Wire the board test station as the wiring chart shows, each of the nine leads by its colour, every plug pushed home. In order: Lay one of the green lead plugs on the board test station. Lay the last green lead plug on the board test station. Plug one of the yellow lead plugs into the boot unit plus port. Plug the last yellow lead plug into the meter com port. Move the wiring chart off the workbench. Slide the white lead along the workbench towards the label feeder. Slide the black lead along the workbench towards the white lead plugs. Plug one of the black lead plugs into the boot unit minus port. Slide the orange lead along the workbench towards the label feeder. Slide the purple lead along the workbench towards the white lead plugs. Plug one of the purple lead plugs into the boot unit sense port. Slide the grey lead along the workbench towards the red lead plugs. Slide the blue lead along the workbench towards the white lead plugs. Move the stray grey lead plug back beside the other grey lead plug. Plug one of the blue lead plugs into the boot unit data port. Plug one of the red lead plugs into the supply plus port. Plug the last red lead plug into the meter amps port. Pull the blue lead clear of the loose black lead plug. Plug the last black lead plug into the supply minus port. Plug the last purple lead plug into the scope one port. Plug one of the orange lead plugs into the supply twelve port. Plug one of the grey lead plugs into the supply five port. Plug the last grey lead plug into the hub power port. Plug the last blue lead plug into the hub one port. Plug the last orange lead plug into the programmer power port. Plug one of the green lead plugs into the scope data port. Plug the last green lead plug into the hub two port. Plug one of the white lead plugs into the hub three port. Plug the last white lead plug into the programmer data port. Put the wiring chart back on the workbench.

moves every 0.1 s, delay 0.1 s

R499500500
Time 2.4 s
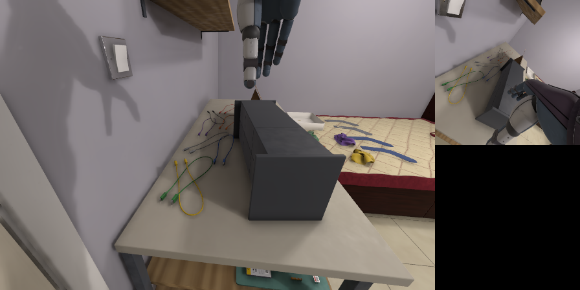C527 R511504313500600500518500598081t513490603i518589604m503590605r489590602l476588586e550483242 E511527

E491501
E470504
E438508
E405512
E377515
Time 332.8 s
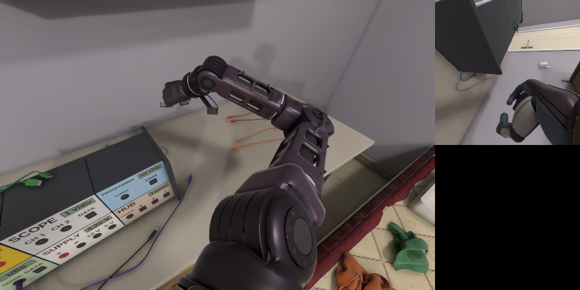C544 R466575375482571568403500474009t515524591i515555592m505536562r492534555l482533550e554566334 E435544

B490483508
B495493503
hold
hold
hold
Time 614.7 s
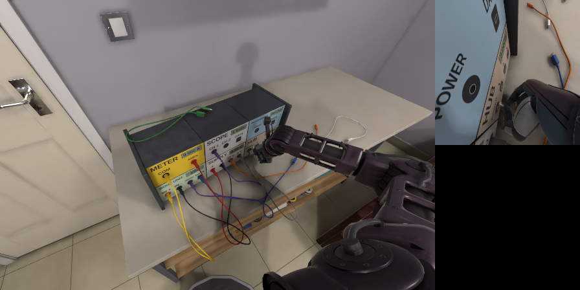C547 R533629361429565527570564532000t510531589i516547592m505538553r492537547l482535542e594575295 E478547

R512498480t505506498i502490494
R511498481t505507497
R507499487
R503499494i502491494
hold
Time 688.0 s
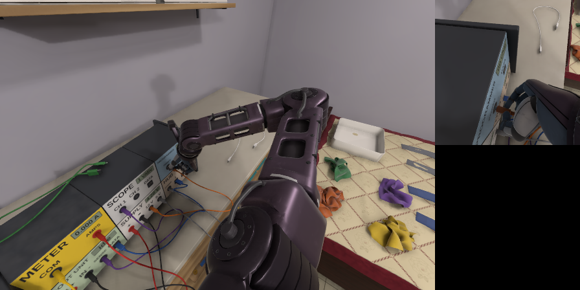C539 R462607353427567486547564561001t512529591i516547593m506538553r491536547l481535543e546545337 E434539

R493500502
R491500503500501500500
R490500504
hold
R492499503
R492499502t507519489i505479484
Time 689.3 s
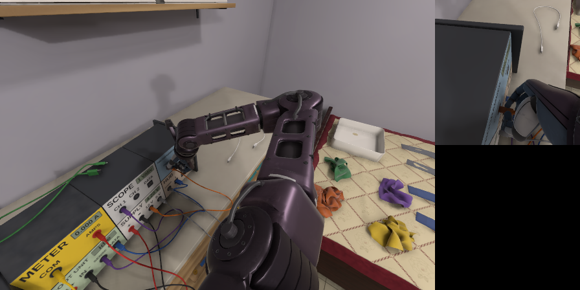C539 R460608354427567487548564560000t510530590i515547594m506538553r491536547l481535543e544547338 E434539

R498499499t505508496i502492492m500499504r500500503l500500502
Rt504497500i500504497m499501506r500498507l501497504
R498499499t503492502i499509498m499499508r500499504l501497505
Rt503491502i499509499m500500505l501499505
Rt501493501m500499503r500500502l500500503
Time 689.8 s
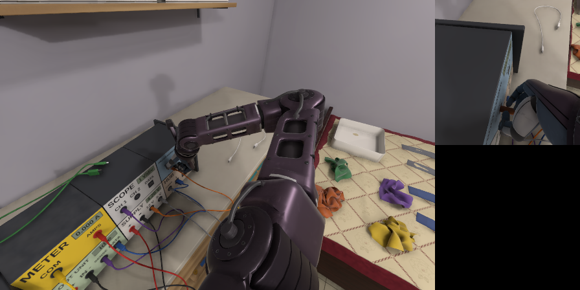C539 R461607353427567487547564561009t514524591i515555592m505537561r492535552l482532548e546546337 E434539

Rt501498499i500502500m500500502
Rm500500501l500500501
R500500499r500500501
Rr500500501
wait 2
R518489501503497495500t499498500i499502500r500499501
R535480505506492490500
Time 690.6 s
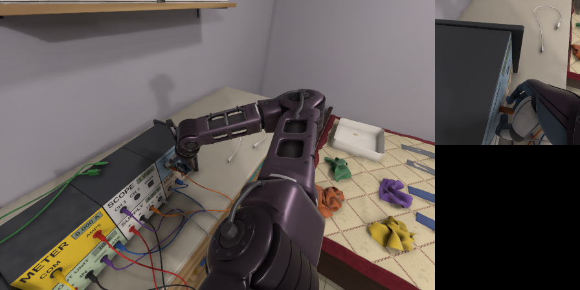C539 R461607353427567487547564561012t515522590i515557591m505537562r492534555l482533550e546546337 E434539

R541479516510485484500i500502500
R535488526513480481500
R527496534515478479500
R521500536517477480500
R519502536518476481500
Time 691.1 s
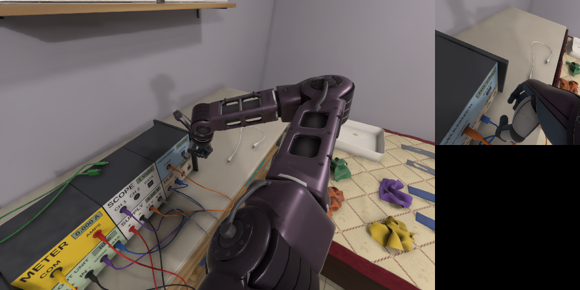C539 R478601363450585485543540581015t514520590i514559592m505537562r492534556l482533550e552537332 E434539

R519503536519475482500
R520503536518477485500
R518503534516480488500
R511501522511487493500
R504500509
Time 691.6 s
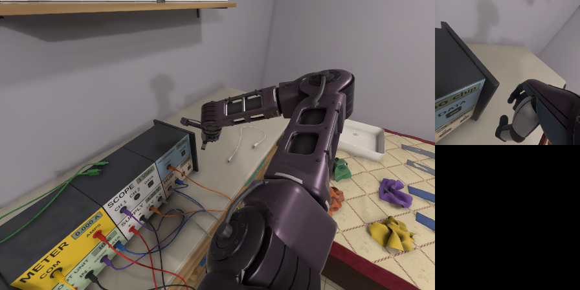C539 R489603381480598498513505599015t514520590i514559592m505537562r492534556l482533550e552534331 E434539

hold
R499500499
hold
R499498499
R499493499e501497500
R499486499e501490500
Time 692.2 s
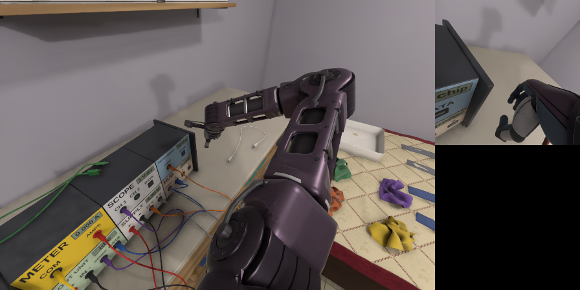C539 R490603384482598501508500600015t514520590i514559592m505537562r492534556l482533550e553534331 E434539

R499479499e501483500
R499474499e501478500
R499473499e500476500
R499474499e500476500
R500476499e500477500
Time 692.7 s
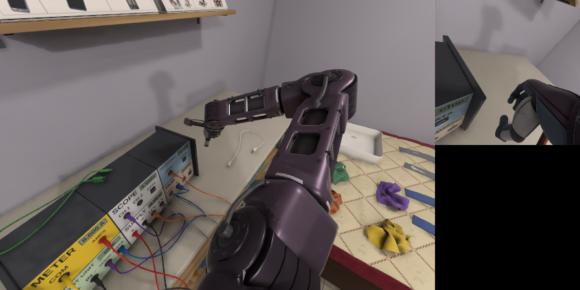C539 R490602384482598502508500600015t514520590i514559592m505537562r492534556l482533550e553533330 E434539

R500477499e500478500
R499478499e499478501
R499477499e499477501
R499476499e499476501
R499475499e499476500
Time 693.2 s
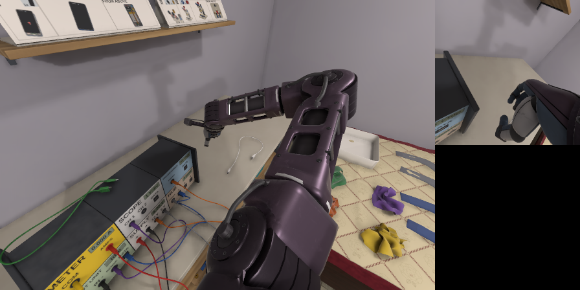C539 R490602383482598501508500600015t514520590i514559592m505537562r492534556l482533550e553534330 E434539

R499478499e499478500
R499481499e499481501
R499486499e499483502
hold
hold
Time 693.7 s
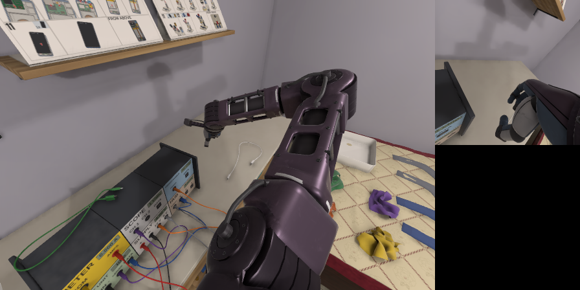C539 R490603383482598501508500600015t514520590i514559592m505537562r492534556l482533550e553534331 E434539

hold
hold
hold
B500500501
B497499510
B491496526
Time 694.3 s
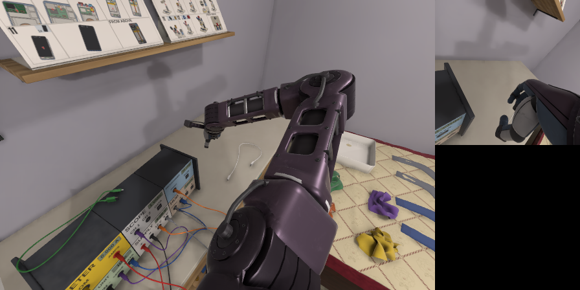C539 R490603383482598501508500600015t514520590i514559592m505537562r492534556l482533550e553535331 E434539

R500499499 B485493544
B482491557
B480490563
B480490563
B481491557
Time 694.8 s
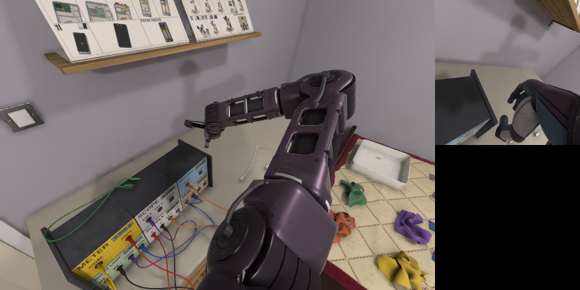C539 R490603384482598501508500600015t514520590i514559592m505537562r492534556l482533550e552535331 E434539

B486493544
B491496528
B496499513
B495499515
B489499530
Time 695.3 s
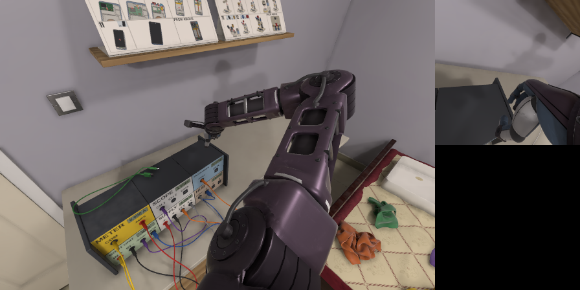C539 R490603383482598501508500600015t514520590i514559592m505537562r492534556l482533550e552535330 E434539

B482498547
B478497559
B476496564
B477496562
B481497552
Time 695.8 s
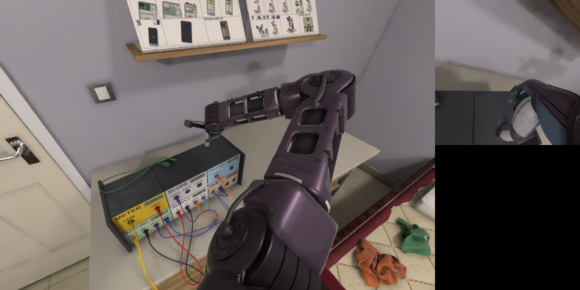C539 R490603384482598501508500600015t514520590i514559592m505537562r492534556l482533550e551535331 E434539

B486498538
B492499520
hold
hold
hold
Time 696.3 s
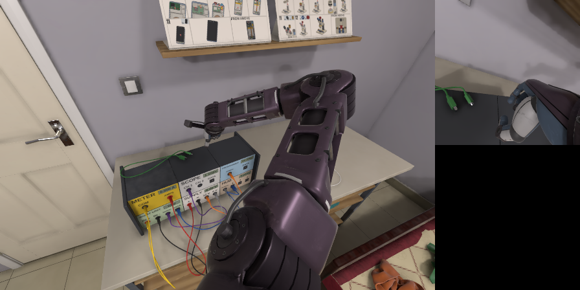C539 R490603383482598502508500600015t514520590i514559592m505537562r492534556l482533550e552535331 E434539

hold
hold
R484499506
R469501513
R462511516
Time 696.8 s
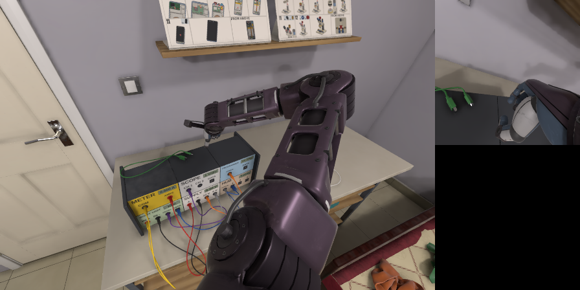C539 R486603385482598502508500600015t514520590i514559592m505537562r492534556l482533550e549539334 E434539

R468520514500499500500
R481527507
R493527502
R499517498
hold
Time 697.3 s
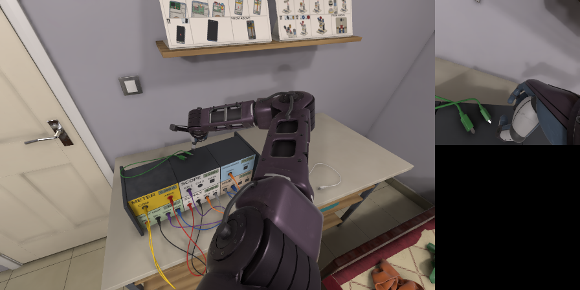C539 R476613390482598501507501600015t514520590i514559592m505537562r492534556l482533550e542548339 E434539

R500501499
hold
hold
R490504497500494505500
R482510496500488509500
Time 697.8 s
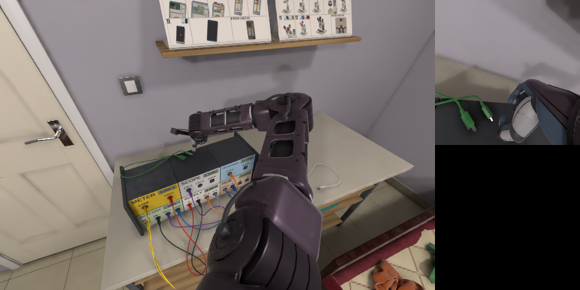C539 R476614390482598501507500600015t514520590i514559592m505537562r492534556l482533550e542549339 E434539

R482514496500486510500
R489515498500488509500
R495514498500493506500
R498512499
R499507499
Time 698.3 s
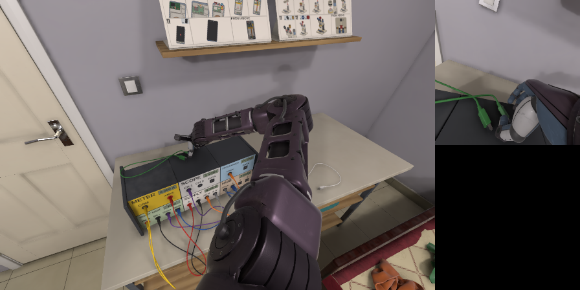C539 R470621389469595496489500599015t514520590i514559592m505537562r492534556l482533550e541550339 E434539

hold
hold
hold
R500499498t501505500i500495500
R499499498
Ri501495500
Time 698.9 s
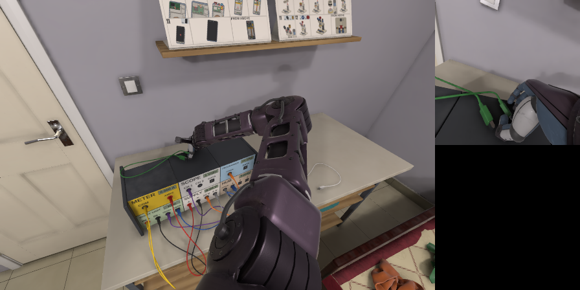C539 R470623389468595496489500599012t514522590i514557592m505537562r492534556l482533550e541551340 E434539

Ri500495500
Ri501495500
Rt499497500i500495500
Rt500501499i501497498m500500499r500500499
Rm500500498r500500498l501500498
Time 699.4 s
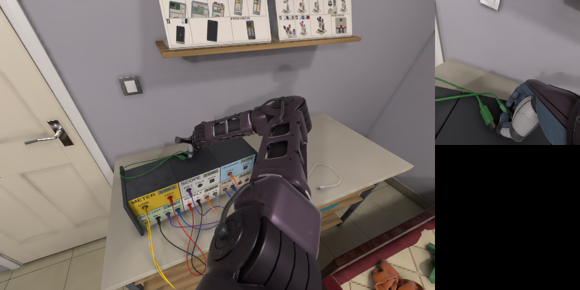C539 R470622389468595496489500599007t514524590i515549591m505537562r492534555l482533550e541551340 E434539

Rt501505499i501497498m500500498
Rm500500497r500500498
Rr500500498l500500498
Rt500503499i500498500m500500498
Ri500498500r500501498l500501499
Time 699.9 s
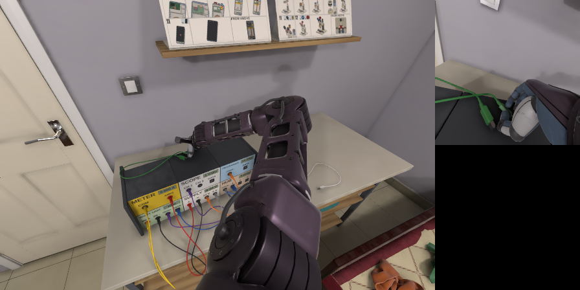C539 R470622389468595496489500599002t515527590i516547590m505537558r492533552l482533547e541551340 E434539

Ri500497500l500501499
Rt500503499
R500499498
R501497498r500500501l500500501
R503493499501497499500t500505498i501496499
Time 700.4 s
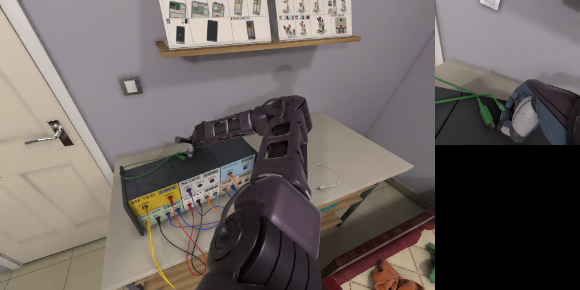C539 R470622388468595496489500599001t515528590i516546590m505537558r492534551l482534546e541550339 E434539

R504488499503491499500t500505498r500501500l501500500
R505485499504486498500t500506498i501495498m500500499r500501498l500500499
R506483499505482498500t500506498m500500498l500500498
R506484499505480498500t501507497i501493497r500500498
R506486499505480498500t501508496i501493496m500500498r500500498l500501498
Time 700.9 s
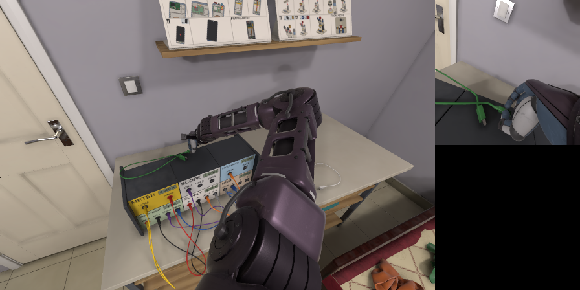C539 R473616388472596496469495595000t515529590i516546591m505537557r492535550l482534546e544546338 E434539

R505488498505480498500t501509496i501492496m500500498
R505489498505480497500i501491495r500501498l500501498
R505491499506479497500
R505495499506480497500m500501499
R506498499506480498500
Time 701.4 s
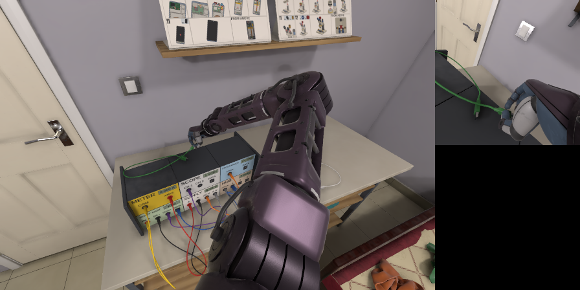C539 R476611389478597495438490578000t514529591i516545592m505537554r492536548l481535543e545537336 E434539

R505500498506479498500
R504499497506478498500
R503499497505479497500
R503499497505479497500
R504499498506479497500
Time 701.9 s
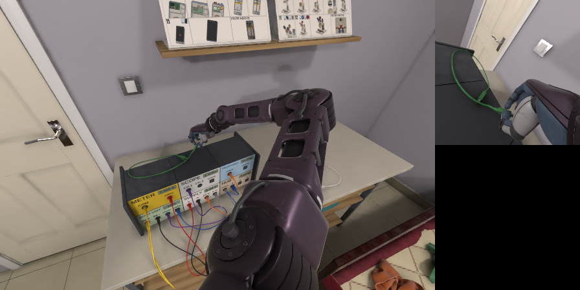C539 R479611388483599498414486548000t514529591i516545592m505538554r492536547l481535543e550546335 E434539

R505499499506479498500
R506500499506480497500
R505500498506480497500
R505500498506479497500
R505501498505479497500
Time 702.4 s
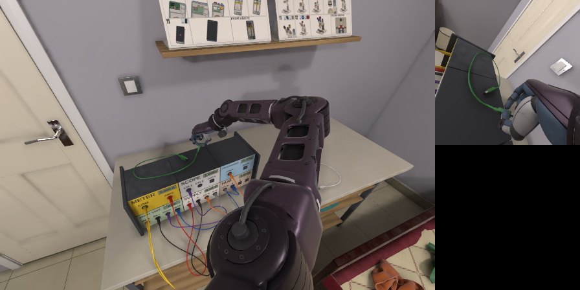C539 R482611388487599503402487514000t514529591i516545592m505538554r492536547l481535543e549550336 E434539

R505505498505480497500
R505508498505480497500
R505509498506480497500
R504511498506480497500
R503513498505480497500
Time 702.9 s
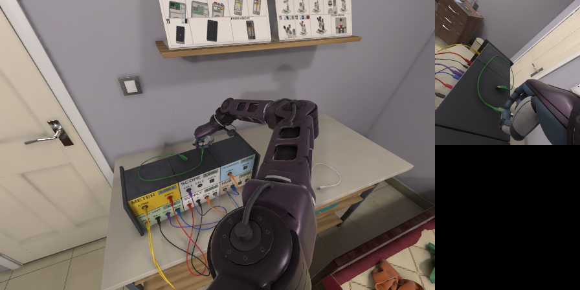C539 R485615388490599508403492479000t514529591i516545592m505538554r492536547l481535543e544553338 E434539

R501515498505479497500
R500514498506480497500
R499513498506481498500
R500510498504484498500
R500507499503488498500
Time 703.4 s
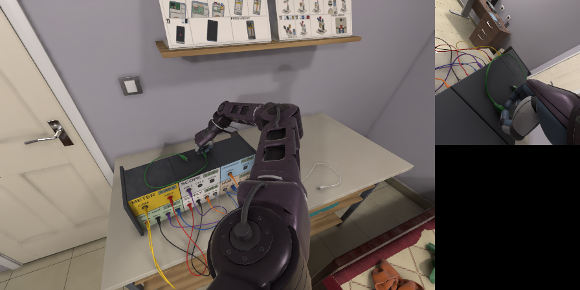C539 R485621388490599513413497450000t515529591i516545592m505538554r492536547l481535543e539556340 E434539

Rt501512494i502490493m500500499
Rt502513493i503488491
Rt502515492i503486490
Rt502517491i503485489
Rt502516491i503485490
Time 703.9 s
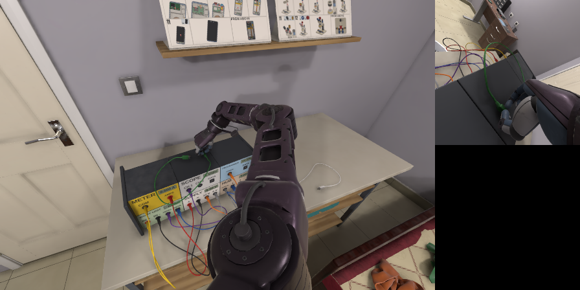C539 R485621388490598514418500443000t515529590i516546591m506538553r492536547l481535543e536557342 E434539

R500502499t500507497i501493496
Rt500499500i500501500
R500501499t500497500i500503500
Rt500495500i499505500
Rt499489500i498513500m500499504r500500501l501499502
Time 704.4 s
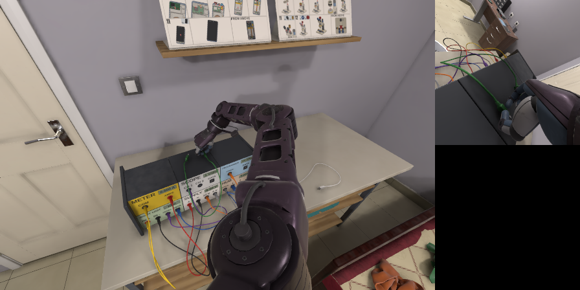C539 R485622388490599514418500443004t515527590i516548591m505538553r492536547l481535543e536557341 E434539

Rt499492501m500499506r500497503l501498503
R499498499t499496500i499507500m500499506r500498505l500498505
R499497499m500500505r500499503l500499504
R499493499m500500504r500500502
R500487499r500500502
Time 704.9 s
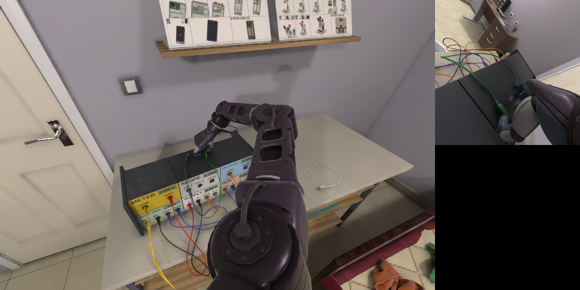C539 R485621388490599514417500444015t514520590i514559591m505536560r492534552l482533548e536557341 E434539

R500480498l500500502
R500476498r500500502
R500481498r500500502
R499491499
hold
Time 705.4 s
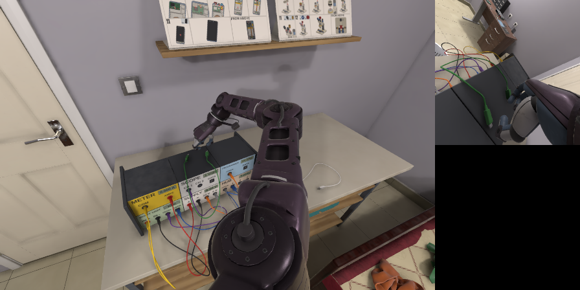C539 R485613388490598514417500444015t514520590i514559591m505536562r492534555l482533550e539555341 E434539

hold
hold
hold
hold
R499499498
hold
R499499498
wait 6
B503505497
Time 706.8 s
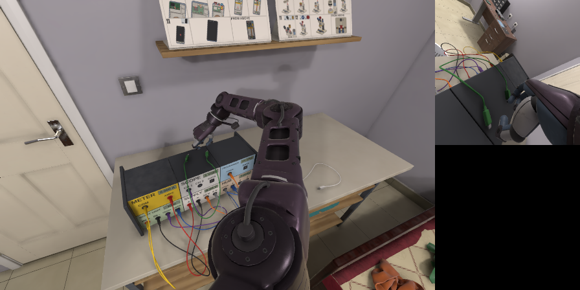C539 R485613387490599514417500444015t514520590i514559591m505536562r492534555l482533550e539555340 E434539

B510516489
B518530480
B524541473
B528546469
B528546469
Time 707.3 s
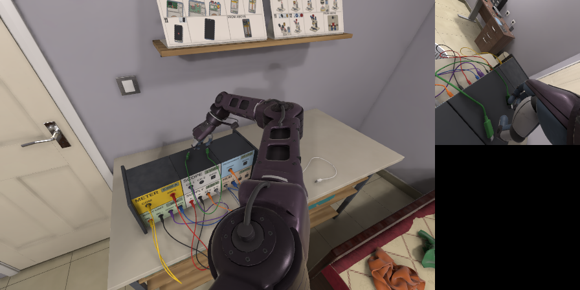C539 R484613387490599514417500444015t514520590i514559591m505536562r492534555l482533550e538555339 E434539

B524540473
B517529481
B509515489
B505509494
B507516490
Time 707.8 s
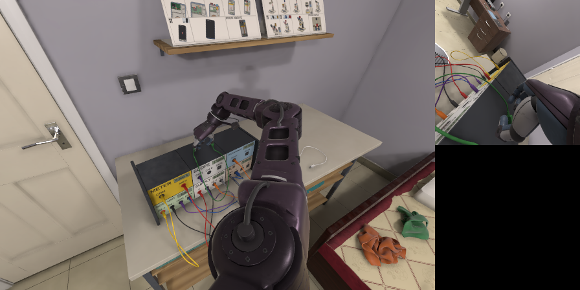C539 R486612388490599514417500444015t514520590i514559591m505536562r492534555l482533550e539555341 E434539

B514530481
B519543474
B523550470
B523549470
B520542474
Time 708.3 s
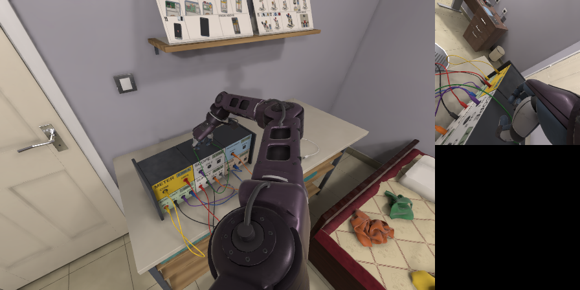C539 R485612387490598514417500444015t514520590i514559591m505536562r492534555l482533550e539555340 E434539

B514531481
B507516490
hold
hold
hold
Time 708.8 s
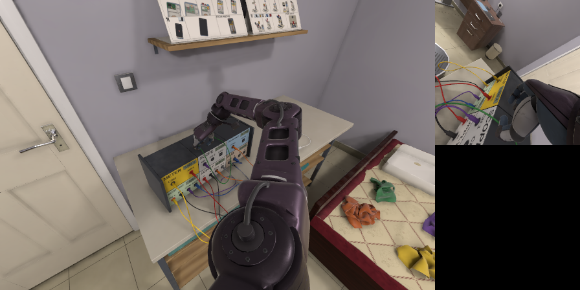C539 R486613388490599514417500444015t514520590i514559591m505536562r492534555l482533550e539555341 E434539

hold
hold
hold
hold
hold
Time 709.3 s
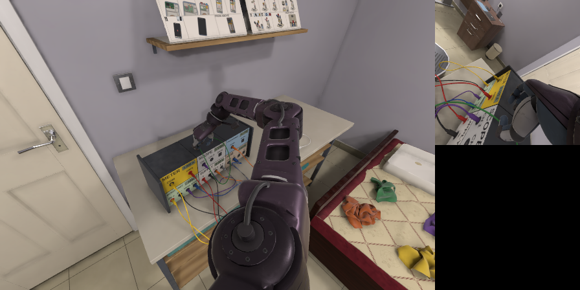C539 R485612388490598514417500444015t514520590i514559591m505536562r492534555l482533550e539555341 E434539

hold
hold
R501481496t500502500i500499500
R504464494i500498499
R506453493t500501500i500500501
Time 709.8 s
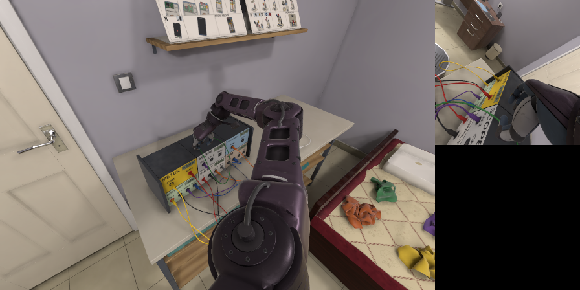C539 R485611387490599514417500444015t514520590i514558591m505536562r492534555l482533550e539555340 E434539

R506454492t501504499i501497499l501500499
R504462494t500499500i500500501l501500500
R503471495t500499500
R502476496e500479498
R501478496e500472496
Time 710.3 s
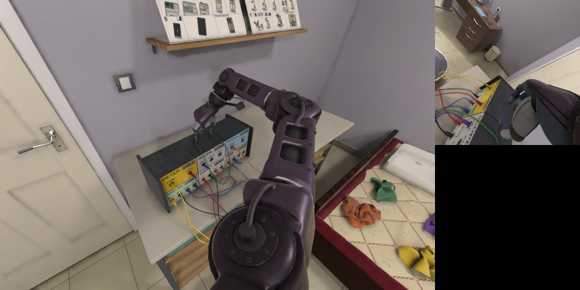C539 R488591385490598514417500444012t514522590i514557592m505536562r492534555l483533550e545550338 E434539

R500485497
hold
R499499499
R499500499
hold
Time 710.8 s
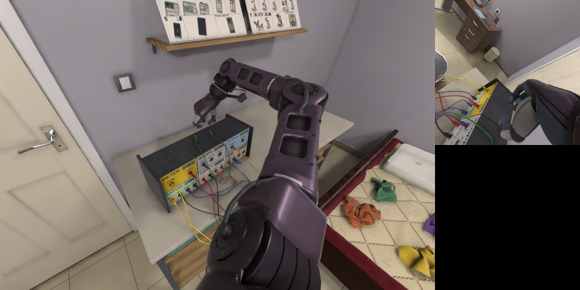C539 R489585384490598514417500444013t514521590i514557592m505536562r492534555l483533550e545542337 E434539

hold
R500499500500502499500
R500498502501506497500
R500497505502510495500
R500495508503515494500
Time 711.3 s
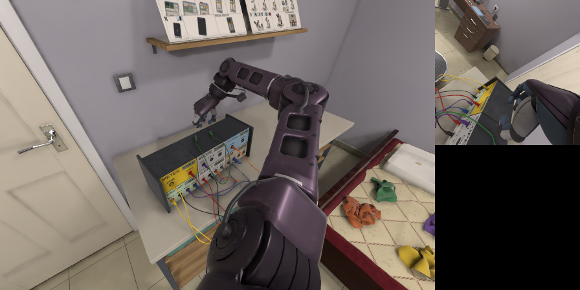C539 R489584385495599516414503450013t514521590i514557592m505536562r492534555l483533550e545542337 E434539

R499493511504519493500e501499499
R499490515505524494500e501500500
R498486518507528496500e502498499
R497480521509531498500e503498498
R495474522511533502500e503496498
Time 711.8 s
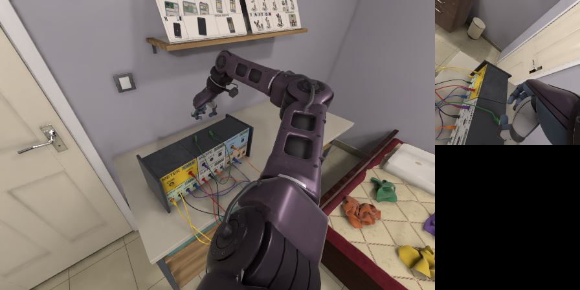C539 R489580392510597522402514484013t514521590i514557592m505536562r492534555l483533550e546540336 E434539

R492467523513535507500e503495498
R491461523514534512500e504495497
R489453523516533517500e504496497
R487446520517530523500
R485440516517527527500
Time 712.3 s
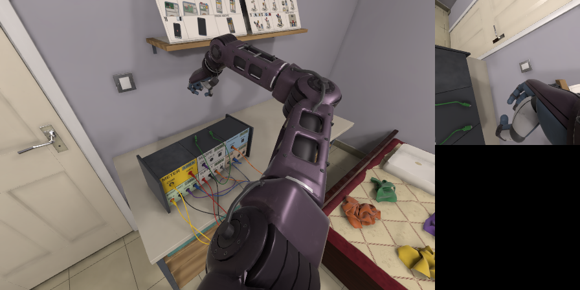C539 R485559406508592539412488545013t514521590i514557592m505536562r492534555l483533550e548538334 E434539

R484436510517522531500
R484434504517516532500
R484432498517511533500e505497496
R485434492515506532500e504495496
R486438487513502530500e504496496
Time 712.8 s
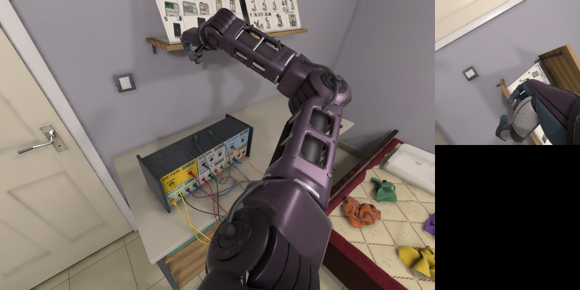C539 R477530409480576561443440556013t514521590i514557592m505536562r492534555l483533550e550536333 E434539

R488444483512499527500e504497497
R489452482510497524500e503499498
R491461482508495519500e503499498
R493470484506495515500e502499498
R495478487505496510500e501499499
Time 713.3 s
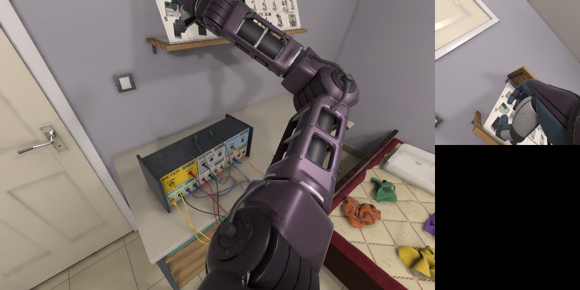C539 R472505402451551570472414543013t514521590i514557592m505536562r492534555l483533550e551534331 E434539

R497487492503498506500e500500500
R498494496
hold
hold
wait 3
R497497499501500501500
